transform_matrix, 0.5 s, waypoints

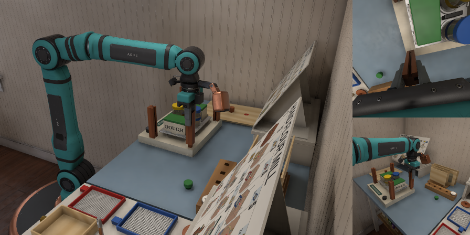R 616 -114 147, 0 0 -100, 40 92 0, 26. Base. Camera 674 -1053 616, -10 89 -44, 99 11 -2
matrix: -0.915 0.403 -0.003 0.616 0.403 0.915 -0.001 -0.114 0.002 -0.002 -1.000 0.147; gripper: 0.026
base: 0.000 0.000 0.000

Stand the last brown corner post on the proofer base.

matrix: -0.915 0.403 -0.002 0.616 0.403 0.915 -0.002 -0.114 0.001 -0.003 -1.000 0.132; gripper: 0.000
